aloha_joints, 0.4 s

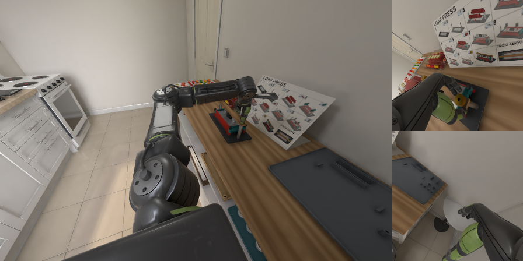R joints 155 72 -91 123 -68 107 -126, 280 -285 366, 0 0 -100, 100 0 0, 96, tips 15 -12 123, 21 106 124, 4 106 125, -12 107 122, -28 104 102. L joints 118 83 -110 98 62 -79 63, 464 545 136, 0 0 -100, -68 -73 0, 36, tips 15 -21 124, 24 -73 126, 6 -73 125, -10 -41 66, -22 -40 59. Torso joints 397. Base. Head 71 37. Camera 48 83 500, 26 75 -61, 94 -33 0
[2.054, 1.443, -1.925, 1.703, 1.077, -1.376, 1.094, 0.38, 0.015, -0.021, 0.124, 0.024, -0.073, 0.126, 0.006, -0.073, 0.125, -0.010, -0.041, 0.066, -0.022, -0.040, 0.059, 2.712, 1.260, -1.585, 2.146, -1.184, 1.867, -2.199, 1.00, 0.015, -0.012, 0.123, 0.021, 0.106, 0.124, 0.004, 0.106, 0.125, -0.012, 0.107, 0.122, -0.028, 0.104, 0.102, 0.397, 0.000, 0.000, 0.000, 1.237, 0.649]

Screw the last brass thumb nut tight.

[2.042, 1.135, -2.042, 1.464, 1.160, -1.816, 1.927, 0.38, 0.015, -0.022, 0.124, 0.024, -0.073, 0.126, 0.007, -0.073, 0.125, -0.010, -0.041, 0.066, -0.021, -0.040, 0.058, 2.714, 1.254, -1.583, 2.137, -1.182, 1.870, -2.201, 1.00, 0.015, -0.012, 0.123, 0.021, 0.106, 0.124, 0.004, 0.106, 0.125, -0.013, 0.107, 0.122, -0.028, 0.104, 0.102, 0.394, 0.000, 0.000, 0.000, 1.236, 0.650]
